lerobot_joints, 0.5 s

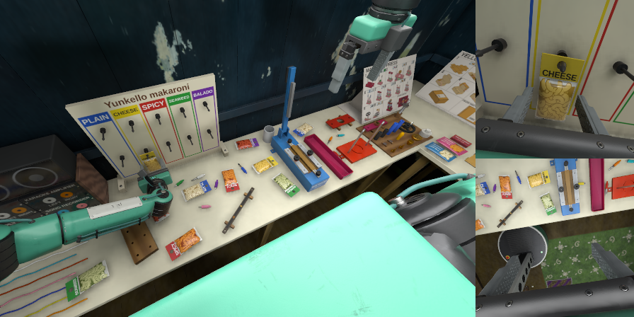R joints 14 112 7 119 119 -97 30, 394 -442 520, 0 0 -100, 1 -100 0, 110. L joints 64 20 -112 84 -24 -73 -61, 719 79 107, 99 1 -17, 1 -100 0, 66. Torso joints 699. Base. Camera 136 -23 745, 57 -28 -78, -43 -90 1
{"right_j1.pos": 13.7, "right_j2.pos": 111.7, "right_j3.pos": 7.5, "right_j4.pos": 119.4, "right_j5.pos": 119.3, "right_j6.pos": -97.0, "right_j7.pos": 29.7, "right_grip.pos": 100, "left_j1.pos": 64.0, "left_j2.pos": 20.2, "left_j3.pos": -111.9, "left_j4.pos": 84.1, "left_j5.pos": -24.0, "left_j6.pos": -73.5, "left_j7.pos": -60.5, "left_grip.pos": 60, "t1.pos": 699.3, "forward.pos": 0.0, "left.pos": 0.0, "turn_left.pos": 0.0}

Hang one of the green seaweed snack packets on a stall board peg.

{"right_j1.pos": 13.7, "right_j2.pos": 111.7, "right_j3.pos": 7.5, "right_j4.pos": 119.4, "right_j5.pos": 119.3, "right_j6.pos": -96.9, "right_j7.pos": 29.7, "right_grip.pos": 100, "left_j1.pos": 63.8, "left_j2.pos": 20.7, "left_j3.pos": -111.9, "left_j4.pos": 85.3, "left_j5.pos": -24.2, "left_j6.pos": -74.3, "left_j7.pos": -60.7, "left_grip.pos": 66, "t1.pos": 699.3, "forward.pos": 0.1, "left.pos": 0.0, "turn_left.pos": 0.0}
